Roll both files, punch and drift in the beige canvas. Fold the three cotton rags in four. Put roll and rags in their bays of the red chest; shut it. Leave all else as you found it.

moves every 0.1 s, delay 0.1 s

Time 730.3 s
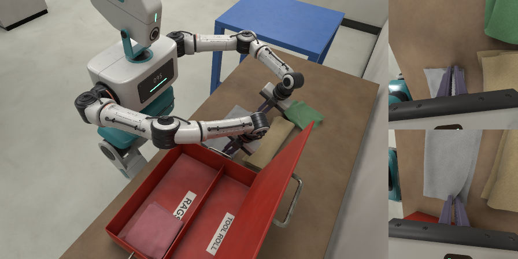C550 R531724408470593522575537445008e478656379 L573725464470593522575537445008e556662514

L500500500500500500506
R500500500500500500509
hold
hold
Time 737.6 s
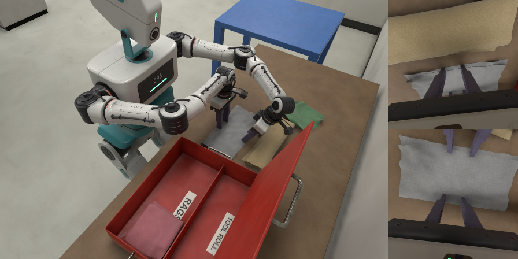C550 R532727450505600496441500420042e484655392 L557726432469593522440499420042e551663487

R500501499500501500493 L500503500500500500493
hold
R500501500500500500500
L500503500501500500504
hold
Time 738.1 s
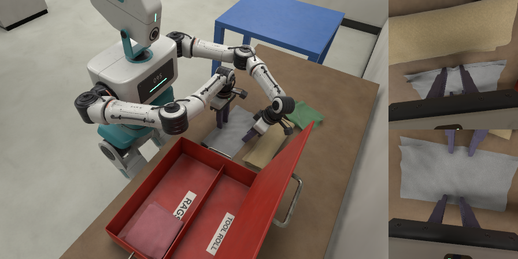C550 R532727450506600496440500420035e484655392 L557726431469593522440499420035e552663487

hold
hold
R500501499500500500495 L500503500500500499494
hold
hold
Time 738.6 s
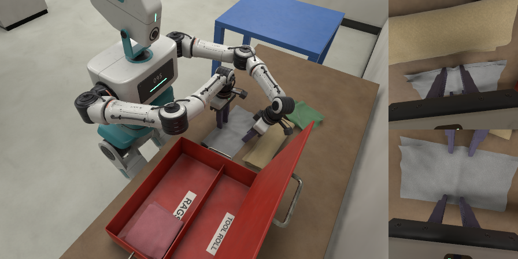C550 R532727450506600496440500420035e484655392 L557726431470593522440500420036e551663487

hold
R500501500
hold
R500501500500500500495 L500503501500500500496
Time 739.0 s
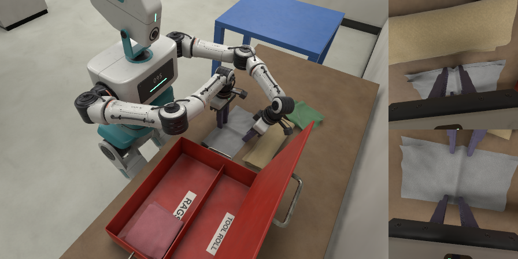C550 R532727450506600496440500420030e484655392 L557726431470593522440500420030e551663487

hold
hold
L501503501501500500500
R500501500500500501495 L501503501501500500494
